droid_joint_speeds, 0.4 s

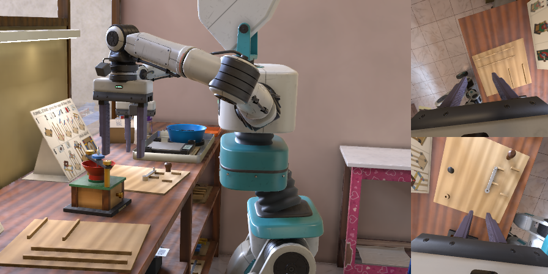R joints 111 57 -109 112 -81 85 -35, 423 -270 140, 0 -1 -100, -100 5 0, 38. L joints 148 70 -126 110 -67 102 112, 370 370 273, 0 0 -100, 97 -24 0, 75. Torso joints 321. Base. Camera 170 1712 573, 1 -98 -19, -100 -1 3

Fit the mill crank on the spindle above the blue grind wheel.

[-0.16, 0.49, -0.18, 0.12, -0.32, -0.15, 0.07, 0.70, -0.01, 0.00, 0.00, 0.00, -0.01, -0.01, 0.00, 0.42, 0.003, 0.000, 0.000, 0.000]
